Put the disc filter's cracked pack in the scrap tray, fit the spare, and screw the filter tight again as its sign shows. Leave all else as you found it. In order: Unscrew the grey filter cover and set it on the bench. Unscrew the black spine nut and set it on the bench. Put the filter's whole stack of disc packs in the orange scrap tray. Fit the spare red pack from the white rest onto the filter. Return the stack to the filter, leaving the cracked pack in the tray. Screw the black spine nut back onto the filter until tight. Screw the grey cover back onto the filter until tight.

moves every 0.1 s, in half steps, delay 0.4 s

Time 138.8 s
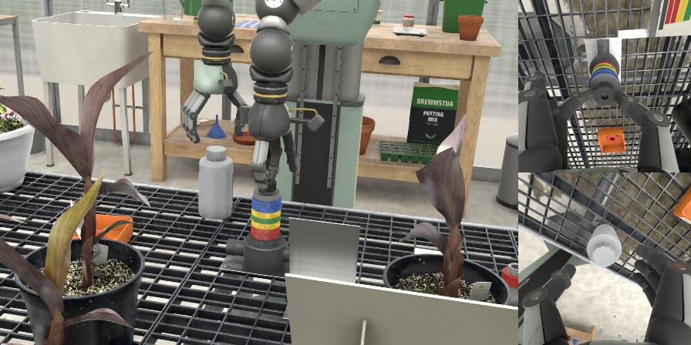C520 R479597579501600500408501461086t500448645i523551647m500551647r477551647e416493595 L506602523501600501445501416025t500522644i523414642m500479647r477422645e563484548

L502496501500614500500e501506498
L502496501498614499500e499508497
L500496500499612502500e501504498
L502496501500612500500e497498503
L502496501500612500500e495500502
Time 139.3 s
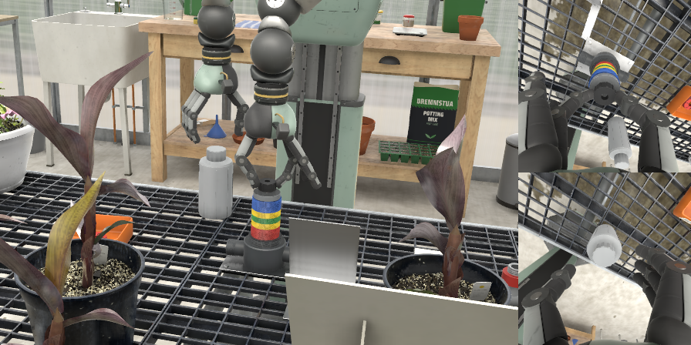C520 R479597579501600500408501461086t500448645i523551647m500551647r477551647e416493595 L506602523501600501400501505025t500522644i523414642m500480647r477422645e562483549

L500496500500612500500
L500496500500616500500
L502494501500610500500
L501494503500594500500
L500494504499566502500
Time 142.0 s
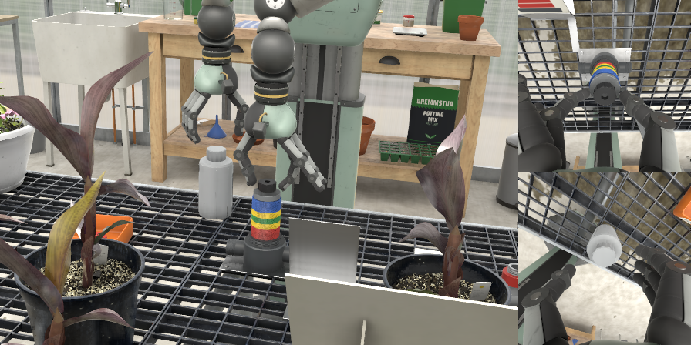C520 R479597579501600500408501461086t500448645i523551647m500551647r477551647e415493595 L506602523500600501400500510042t500531645i523397629m500471647r477406636e570496543

L503500503499382502500r500496497
L504498502500384500500r500496496e501516498
L504498502500380500500r500496496e496508500
L499498502500380500500e496502500
L501500503500382500500e496506500
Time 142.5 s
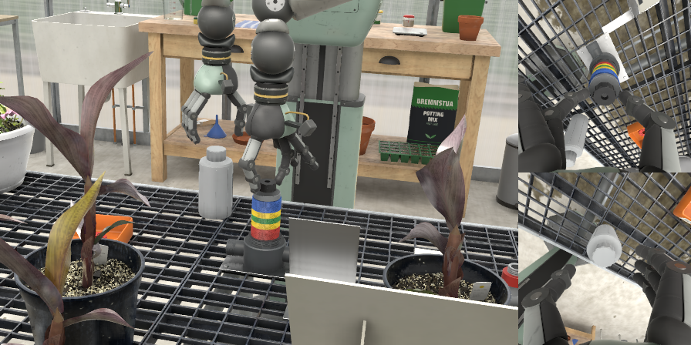C520 R479597579501600500408501461086t500448645i523551647m500551647r477551647e415493595 L506602523500600500454500411042t500531645i523397629m500471647r477401633e573503541

L502498501500380500500e497496501
L504498502499382502500e500502500
L503498503497380501500r500499500e497500501
L501498503500382500500e498502499
L501500503500384500500e496508500
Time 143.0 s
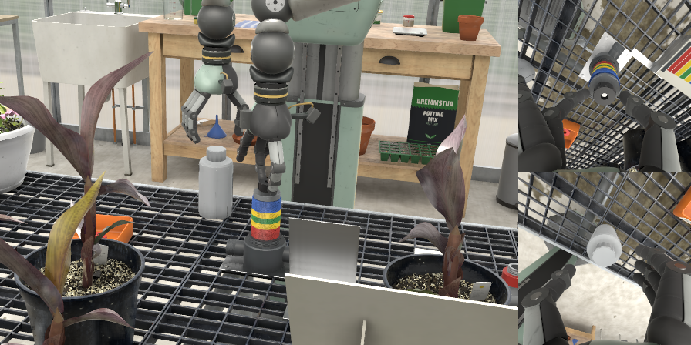C520 R479597579501600500408501461086t500448645i523551647m500551647r477551647e416493595 L506602523500600501550500414042t500530645i523397629m500471647r477398629e572504541

L502496501500380500500e497498501
L504500502500382500500e497498501
L502496501499382502500e500498500
L502496501499380502500e501508498
L504498502500384500500e501508498
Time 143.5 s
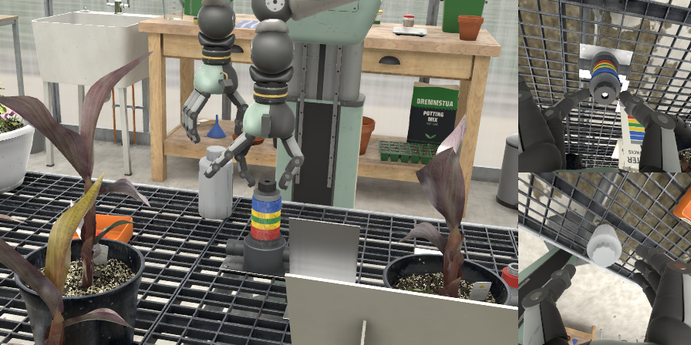C520 R479597579501600500408501461086t500448645i523551647m500551647r477551647e415493595 L506602523501600500600499507042t500530645i523397629m500471647r477397629e572504541

L504500502500386500500
L501500503500414500500e501516498
L501498503500444500500
L503498503498460499500
L500498504497462501500e505544498
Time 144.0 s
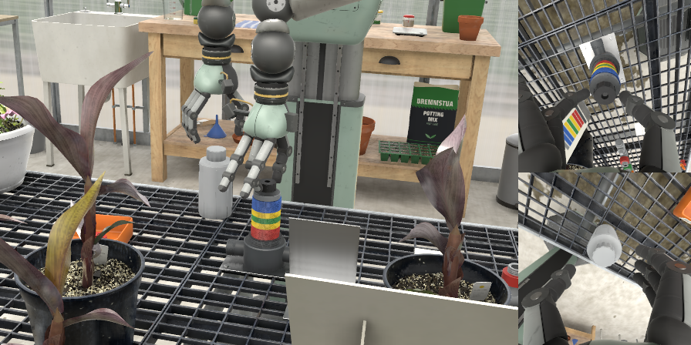C520 R479597579500600500408501461086t500448645i523551647m500551647r477551647e416493595 L506602523500600501539499592042t500530645i523397629m500471647r477397629e573506541

L502500501499472502500e505566498
L504502500502488501500
hold
hold
hold
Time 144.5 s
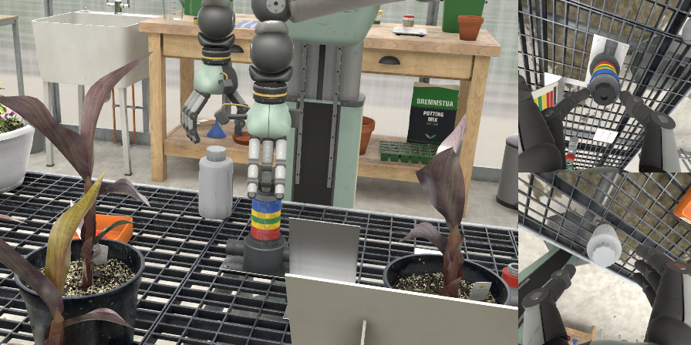C520 R479597579501600500408501461086t500448645i523551647m500551647r477551647e415493595 L506602523500600500499500600042t500530645i523397629m500471647r477397629e574515541

hold
hold
L504498502
hold
hold
hold
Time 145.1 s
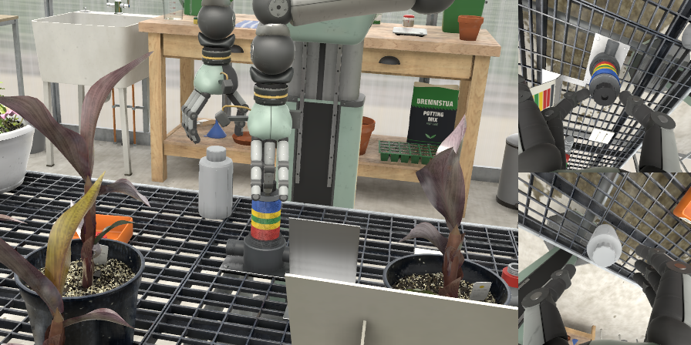C520 R479597579501600500408501461086t500448645i523551647m500551647r477551647e416493594 L506602523500600500498500600042t500530645i523397629m500471647r477397629e575516541

L503498503t500496500m500504500
Lt500493500m500507500
L503498503t500490500m500510500
L503498503500502500500t500489500m500511500
Lt500497499m500506498r500501501
L501498503500504500500t500493497i500503503m500514494r500504504
L501498503500516500500t500488494i500507506m500522490r500506505e492490499
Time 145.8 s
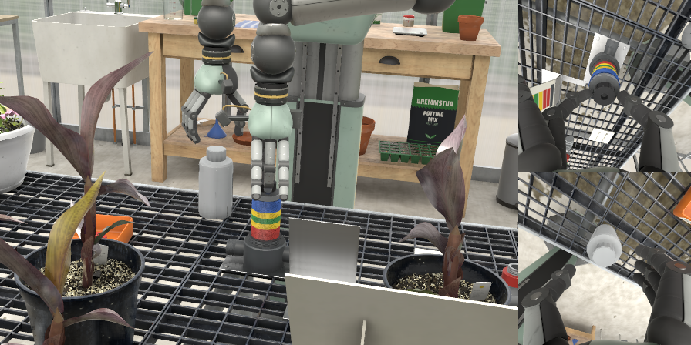C520 R479597579501600500408501461086t500448645i523551647m500551647r477551647e416493594 L506602523500600500498500600031t500525645i523397629m500477647r477397629e575516541

L501498503500532500500t500487495m500523491r500507506e493472501
L503496503500558500500t500486495i500507505m500523491r500508506e493466501
L503496503500584500500i500506505r500505504
L503496503500602500500i500507505r500504503
L501496503500614500500i500507504r500504503e493470501
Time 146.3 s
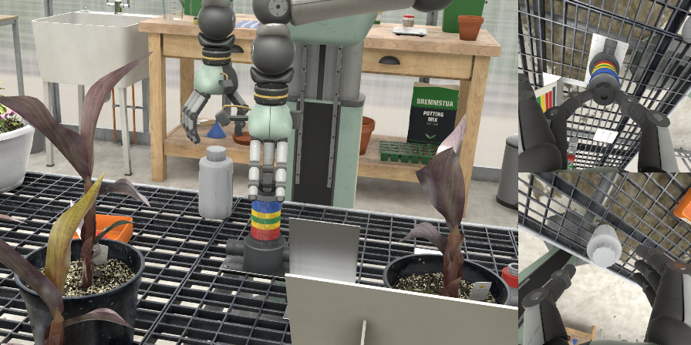C520 R479597579501600500408501461086t500448645i523551647m500551647r477551647e415493595 L506602523500600501511499599026t500522644i523402634m500479646r477404635e574513541

L503496503500618500500i500505503r500502501
L503496503500618500500i500505503
L503496503500618500500i500506503e486468507
L503496503500618500500
L503496503500618500500
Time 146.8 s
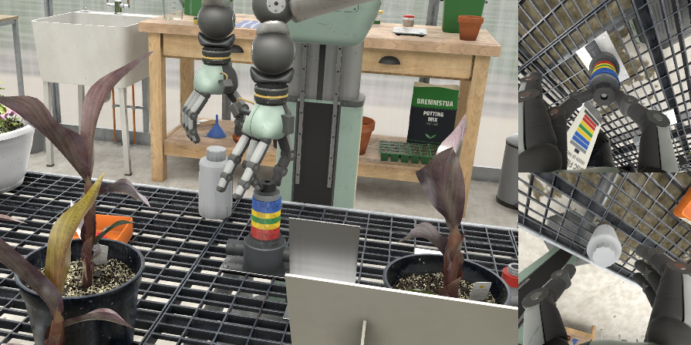C520 R479597579501600500408501461086t500448645i523551647m500551647r477551647e416493595 L506602523500600500587500549026t500522644i523413641m500479646r477411640e573505541

L501496503501616498500i500504502r500496498
L501496503501618498500e477468512
L501496503500620500500
L503496503500620500500
L504494502500618500500e480466515
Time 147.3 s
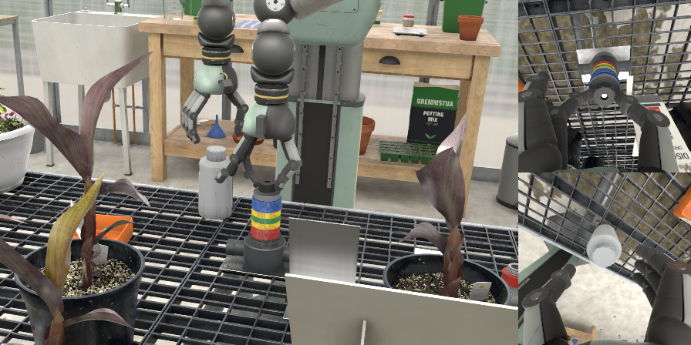C520 R479597579501600500408501461086t500448645i523551647m500551647r477551647e415493595 L506603523500600500583500445026t500522644i523419644m500479646r477415642e570497543

L502494501500616500500t500485495i500501500r500501500
L502494501500620500500
L502494501500616500500r500502501
L502496501500612500500r500505503e483482512
L502494501499610502500e494494504
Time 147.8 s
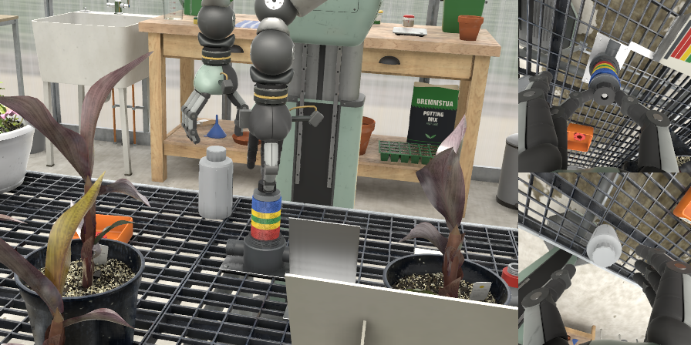C520 R479597579501600500408501461086t500448645i523551647m500551647r477551647e415493595 L506603523500600501487501401026t500522645i523422645m500479646r477412641e565487547

L502494501499612502500e500500500
L502496501500612500500e500502500
L504496502498614499500e498504499
L504494502498610499500e497500501
L502494501500614500500e497500501
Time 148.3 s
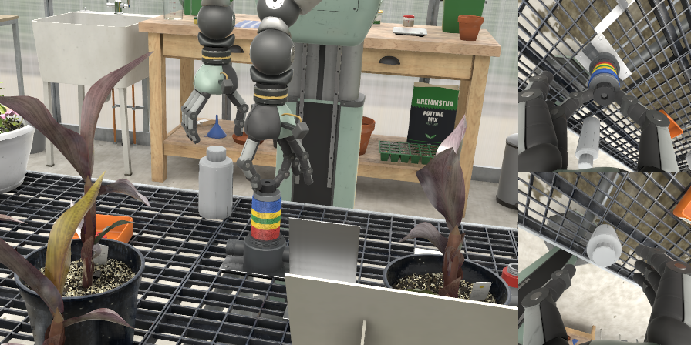C520 R479597579501600500408501461086t500448645i523551647m500551647r477551647e416493595 L506603523500600501407500464026t500522645i523422645m500479646r477417643e562483549

L502496501500614500500e498504499
L502496501500612500500e500502500
L501494503500614500500
L501494503500616500500
L501494503500612500500
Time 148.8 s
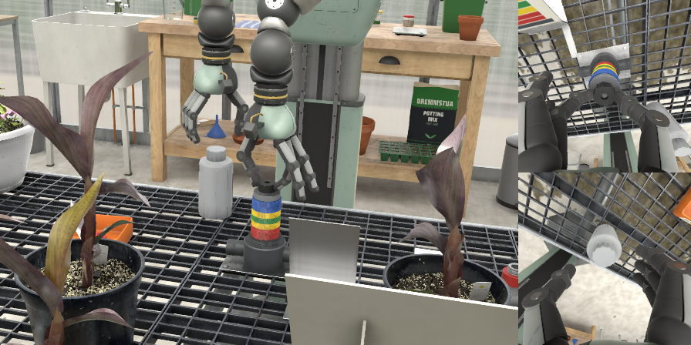C520 R479597579501600500408501461086t500448645i523551647m500551647r477551647e415493595 L506603523500600500423500563026t500522645i523422645m500479646r477418644e562483549

L501494503500598500500
L500494504500566500500
L500494504500530500500
hold
hold
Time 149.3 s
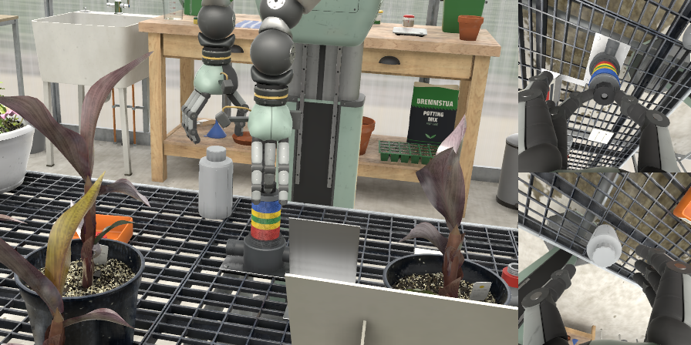C520 R479597579501600500408501461086t500448645i523551647m500551647r477551647e415493595 L506603523500600500513500599026t500522645i523422645m500479646r477418644e557479553

Lt500489496m500518494
L501494503t500496499m500506498
Lt500501500m500499500
L502494501499496502500
L502496501500484500500t500501500
L504500502500468500500m500499500
L504502502500440500500t500503500m500497500e524530476
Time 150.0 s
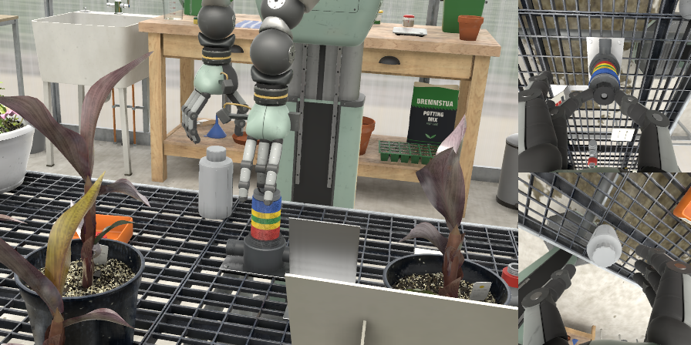C520 R479597579501600500408500461086t500448645i523551647m500551647r477551647e415493595 L506603523500600500526500596028t500523645i523422645m500477647r477418644e556478554

L504500502500414500500t500507500i500492496m500494500r500493496
L504500500500396500500i500484491r500489493e537550466
L504500502500388500500t500504500i500483490r500486490e542564464
L505500504500382500500i500485490r500487490
L503498503500382500500i500490493r500490492
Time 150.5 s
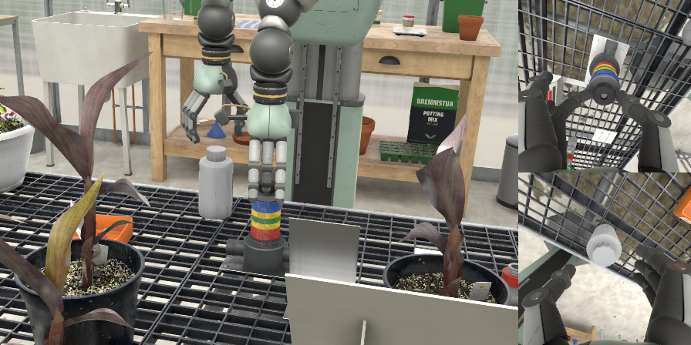C520 R479597579501600500408501461086t500448645i523551647m500551647r477551647e415493595 L506603523500600500483500598035t500526645i523421644m500474647r477416643e561482550

L501498503499384502500i500493495
L501500503499382502500
L504500502500386500500
L504498502500386500500i500498498r500499499e500528496
L502498501500386500500
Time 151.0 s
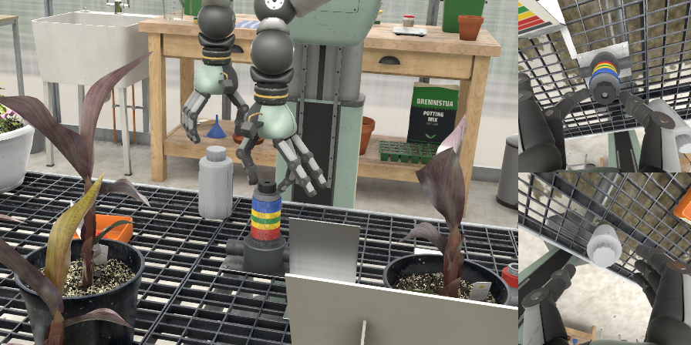C520 R479597579501600500408501461086t500448645i523551647m500551647r477551647e415493595 L506602523500600500402500520042t500530645i523399630m500471647r477399630e569495543

L501498503500386500500
L503500503500386500500
L501500503500382500500e498512499
L502498501500382500500e498504499
L501496503498382499500e498500499
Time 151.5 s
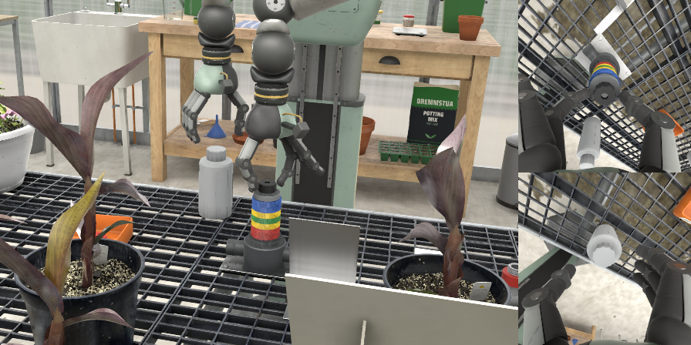C520 R479597579501600500408501461086t500448645i523551647m500551647r477551647e415493595 L506602523500600501436500423042t500530645i523399631m500471647r477398629e572503541

L503500503498380499500e498504499
L502498501500384500500e495494502
L502498501499380502500e497500501
L502498501499380502500e497502501
L504498502500380500500e498506499
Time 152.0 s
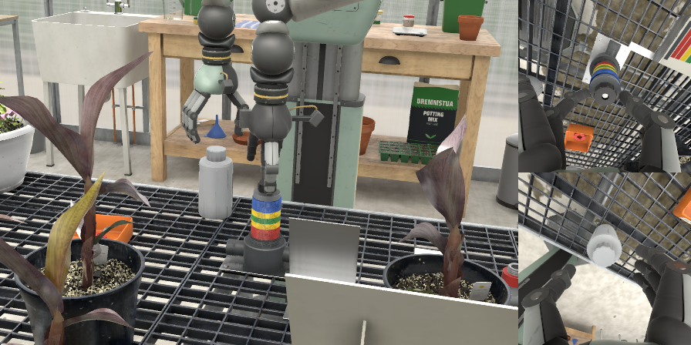C520 R479597579501600500408501461086t500448645i523551647m500551647r477551647e416493595 L506603523500600500530500404042t500530645i523399631m500471647r477398629e573505541

L504498502500384500500e498506499
L501498503499382502500e497500501
L501500503499380502500e500500500
L503498503500384500500e497496501
L504498502500382500500
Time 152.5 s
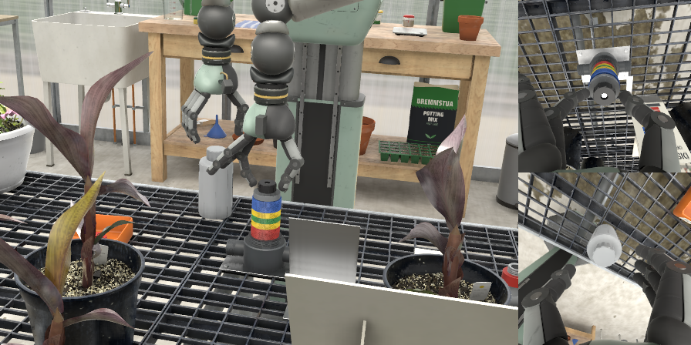C520 R479597579501600500408501461086t500448645i523551647m500551647r477551647e416493594 L506602523500600500599500484042t500530645i523399631m500471647r477398629e573505541

L502498501500384500500e501506498
L504498502499384502500
L501498503499412502500
L503500503500442500500e497514501
L502498501500460500500
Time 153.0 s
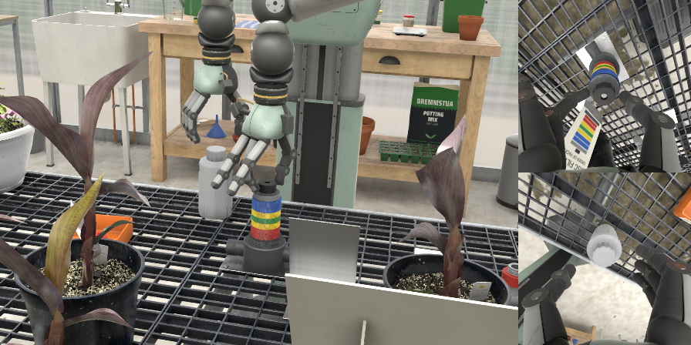C520 R479597579501600500408501461086t500448645i523551647m500551647r477551647e415493595 L506603523500600501558499581042t500530645i523399631m500471647r477398629e573505541

Re501502498 L499498502500464500500e500536500
L501498503500472500500e504564500
L505502502500486500500
hold
L502496501
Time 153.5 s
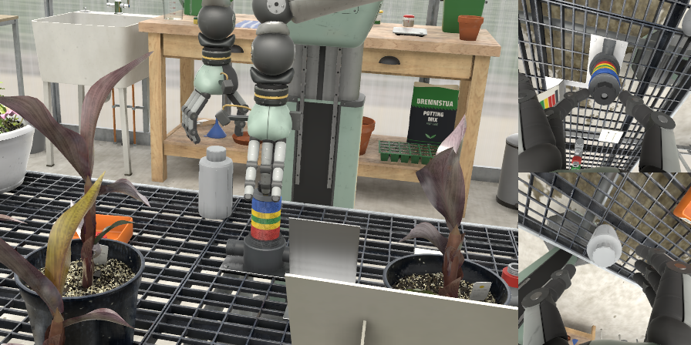C520 R479597579501600500408500461086t500448645i523551647m500551647r477551647e415493595 L506602523500600500504500600042t500530645i523399631m500471647r477398629e574510541

hold
Lt500497500i500498498m500504500
Lt500493500m500507500
Lt500490500m500510500
L503498503t500489500m500511500
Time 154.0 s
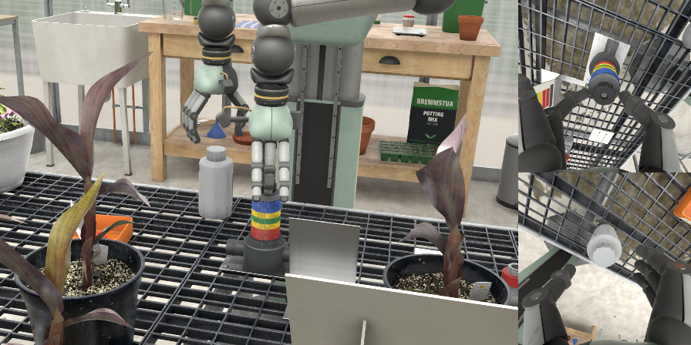C520 R479597579501600500408501461086t500448645i523551647m500551647r477551647e415493595 L506603523500600500498500600042t500530645i523399631m500471647r477398629e575516541

L503498503500502500500t500493498i500498498m500512496r500501501
Lt500483493i500501501m500529487r500505504
L503498503500508500500t500473485i500504503m500543473r500506505
L502498505500520500500t500470484i500506505m500545470r500506505e492480499
Re505494498 L503496503500542500500t500469484i500507505m500547470r500506505
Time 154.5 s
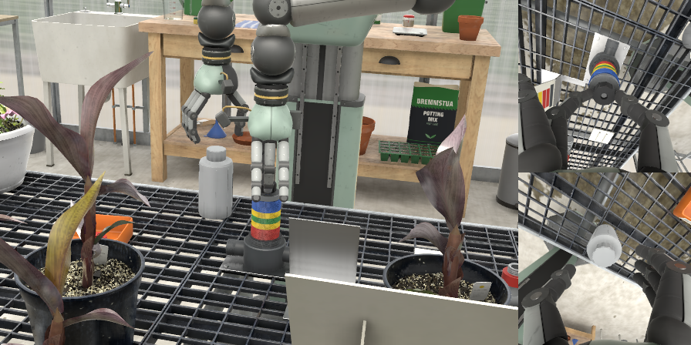C520 R479597579501600500408501461086t500448645i523551647m500551647r477551647e415493595 L506603523500600500498500600027t500522645i523400632m500478648r477398629e575516541

L503496503500572500500i500507505r500507505
L503496503500594500500r500507505e493472501
L503496503500608500500i500506504r500507504
L503496503500616500500r500507504
L503496503500618500500r500507504
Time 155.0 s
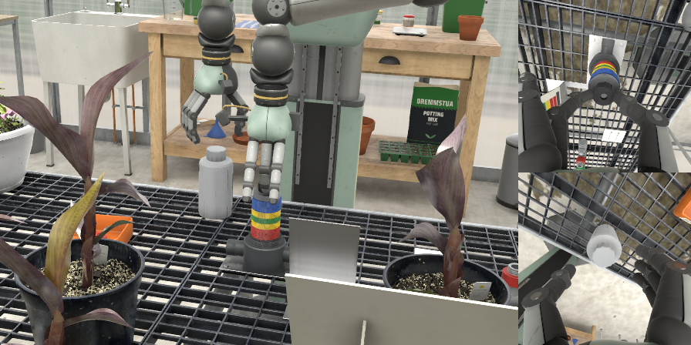C520 R479597579500600500408501461086t500448645i523551647m500551647r477551647e416492595 L506603523500600500530500595023t500520644i523408638m500479646r477407637e574512541

L501496503501616498500r500507504e487470505
L501496503501618498500
L501496503501620498500
L503494503500618500500e483468508
L503494503500618500500
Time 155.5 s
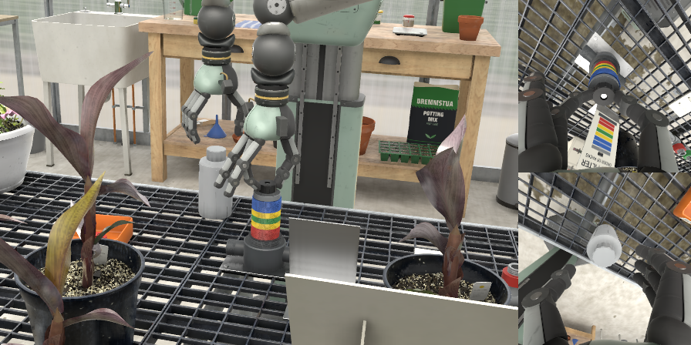C520 R479597579501600500408501461086t500448645i523551647m500551647r477551647e416492595 L506603523500600500600500509023t500520644i523414642m500479646r477418644e573504541

L501496503501616498500
L501494503501618498500e476468513
L501494503500620500500
L501494503500620500500
L501494503500618500500e475466517
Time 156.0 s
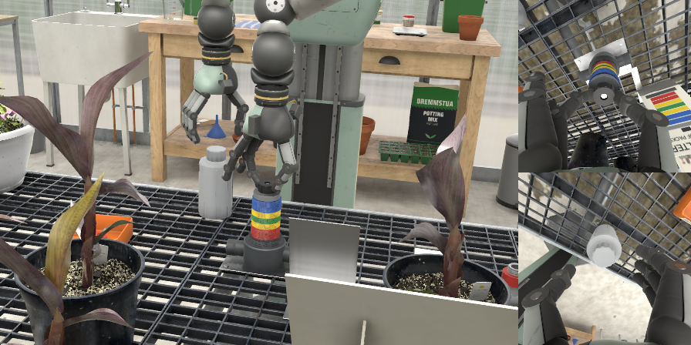C520 R479597579501600500408501461086t500448645i523551647m500551647r477551647e416492595 L506603523500600500562500422023t500520644i523414642m500479646r477420644e569496543

L501494503500616500500
L501494503497614501500
L504494502497612501500e486482511
L504494502500614500500e494496504
L504494502500610500500e498504499
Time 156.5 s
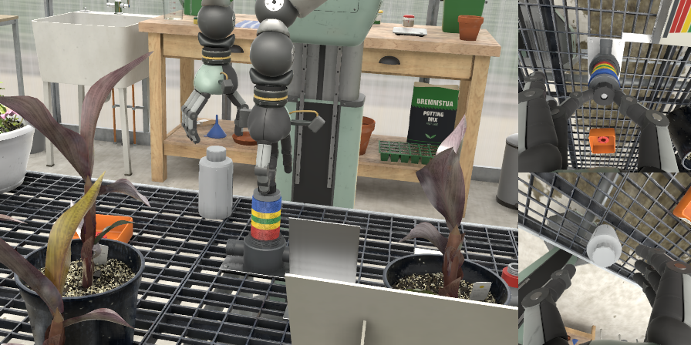C520 R479597579501600500408501461086t500448645i523551647m500551647r477551647e416492595 L506603523501600501457501410023t500521644i523414642m500480646r477420644e564486547

L504494502500612500500e501504498
L504494502500612500500e498504499
L504494502500610500500e497500501
L504494502499612502500e497498501
L504494502499614502500e500500500
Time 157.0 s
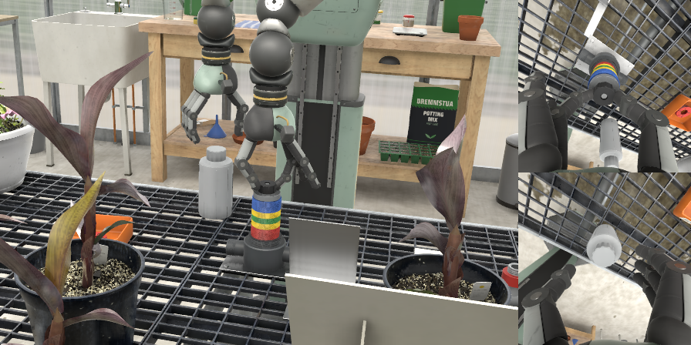C520 R479597579501600500408501461086t500448645i523551647m500551647r477551647e416492595 L506603523501600501400501494023t500521644i523414642m500479646r477420644e562484549

L504494502500612500500e500502500
L502494501500614500500
L502494501500616500500
L502494501500604500500
L503494503500586500500
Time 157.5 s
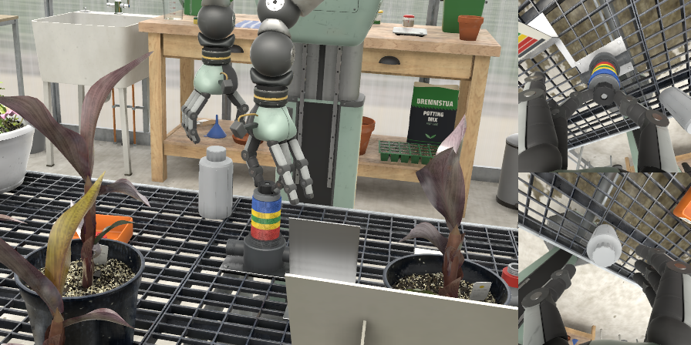C520 R479597579501600500408501461086t500448645i523551647m500551647r477551647e416492595 L506604523500600500444500583023t500521644i523414642m500480646r477420644e562484549

L502494505499554502500e479482517
L502494505499522502500
hold
hold
R503508503t500501500i500499500r500499500 L501494503t500475488m500540478r500501500
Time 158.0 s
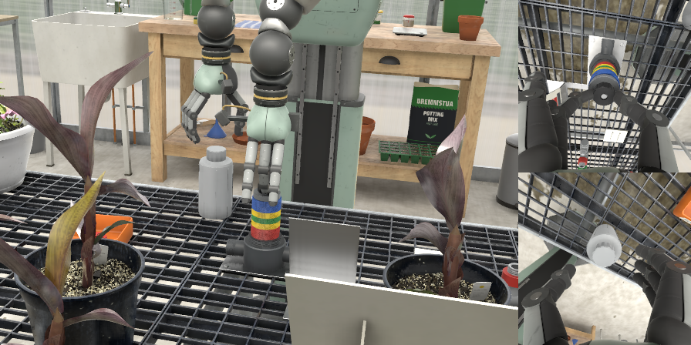C520 R479597579501600500408501461086t500448645i523551647m500551647r477551647e416492595 L506603524500600500523500597024t500521644i523414642m500479646r477420644e556478554

R503520503t500504500i500495500m500496500r500496500 Lt500490497m500517495
R503534503t500508500i500492500m500493500r500493500 Lt500501500m500500501r500499500
R503542503t500510500i500490500m500490500r500490500 L502494501500502500500m500499500r500499500
R501538503499500502500t500509500i500489500m500489500r500489500 L504484502501496498500
R502526501t500507500i500489500m500489500r500488500 L504468500502488501500t500500499
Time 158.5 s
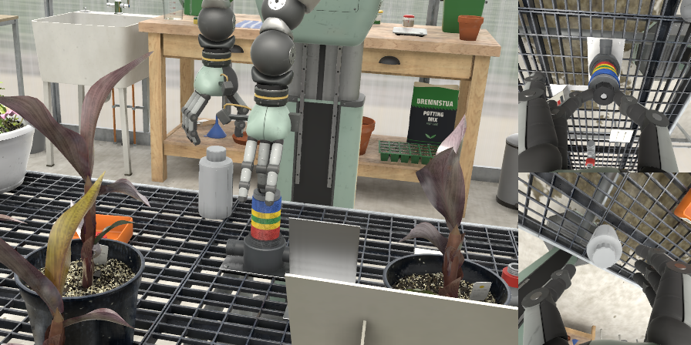C520 R479599579501600500408501461084t500449645i523549647m500550647r477550647e416494594 L506603524500600500524500597025t500521644i523414642m500478647r477421645e556478554

R504512502t500505500i500488500m500489500r500488500 L511448500502478501500t500502500m500499499
R504502502500498500500t500507500i500488500m500488500r500488500 L523436502500468500500t500507500i500494496m500495499r500492495
Rt500509500i500488500m500488500r500489500 L547442508500462500500t500510501i500491494m500491500r500487492
Rt500511500i500495500m500488500r500494500 L573456509500458500500t500512501i500487491m500489500r500486492
Rt500512500i500495500m500494500r500494500 L592476511500454500500t500512500i500489492m500489500r500487491e598490476
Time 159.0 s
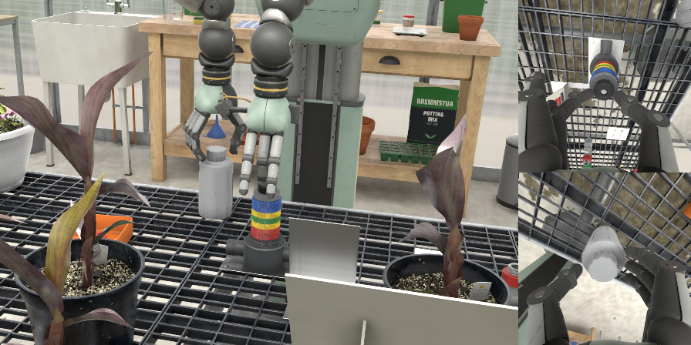C520 R479608579500600500408500461058t500460645i523533647m500535647r477534647e417500591 L507597523500600500516500599028t500523644i523414642m500477647r477420645e559473555

R504496502i500499500m500498500r500499500 L605490510500450500500t500509500i500493494m500493500r500490492e622516463
R504482502500498500500t500503498i500497499m500495498r500497499 L611500512503450499500r500493494e631534462
R502462501500494500500t500506497i500495498m500490496r500496498 L606500513503452499500i500497497e626544473
R500436500500490500500t500510496i500494498m500488496r500494498 L608500514501450498500e630548484
R502414501500488500500 L607498515500450500500r500499499e622546498
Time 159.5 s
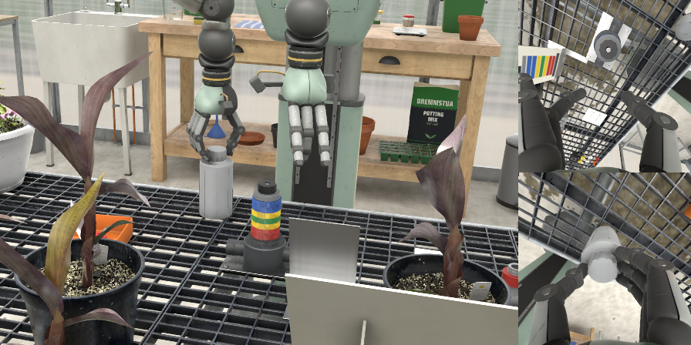C520 R480607579500600500408500460038t500471646i523523647m500527648r477523647e417500591 L529587526500600500470500596057t500538645i523400631m500463647r477401632e583467551

R502396501500486500500t500511497i500496499m500488497r500496499 L608498514500450500500r500499499e619540509
R504388500500484500500i500497500m500487497 L606498513501450498500e610540519
R508392488500484500500r500498500e507428529 L595498512501456498500e592538524
R512396473502484501500t500511498i500498500m500485496r500498500e524416524 L584500509501462498500
R523410449502484501500e542424504 L565500507501470498500
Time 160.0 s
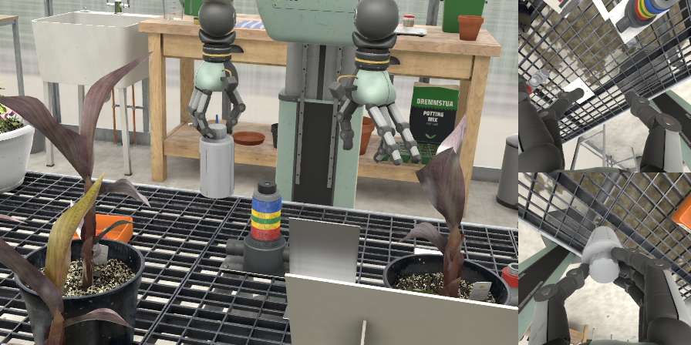C520 R480589579500600500412500452037t500472644i523517645m500526647r477517645e415487597 L555587528499600500433499575059t500539645i523398629m500463647r477398629e618479549

R535432428500484500500e553450480 L544500504498480499500
R542462411500484500500e561476457 L521498503498490499500
R546484402500484500500e569490443
R548496399500484500500e575498440
R546498402498484499500i500497499m500484496e575502446
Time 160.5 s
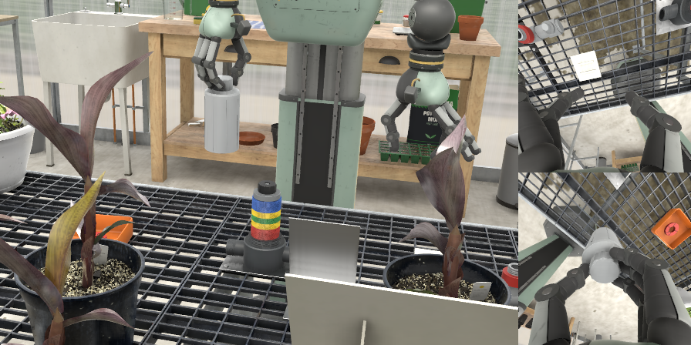C520 R486563566500600500421500438036t500472645i523516645m500526647r477515645e422469600 L576587530500600500413500549059t500539645i523398629m500463647r477398629e638485556

R546500402498484499500e580506448
R545498406498484499500
R543498410498484499500
R539500419497486501500
R527506440497492501500
